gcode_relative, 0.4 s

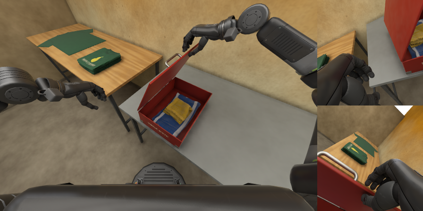R 564 -133 366, 25 32 -91, 56 73 40, 17, tips 15 31 125, 21 63 125, 4 63 126, -12 63 121, -27 65 109. L 363 257 243, 1 -20 -98, -91 41 -9, 32, tips 15 -23 124, 21 -70 126, 4 -70 125, -13 -70 122, -28 -72 110. Base. Head 0 52. Camera 78 1 600, 60 0 -80, 0 -100 0

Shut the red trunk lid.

T1 G91 G1 X-9.3 Y-12.4 Z-6.3 A1.7 B-1.1 C-0.1 S16.3
T1 M100 (thumb) -1.0 0.0 -0.7
T2 G91 G1 X-0.2 Y-0.3 Z0.1 A0.0 B0.0 C0.0 S32.1
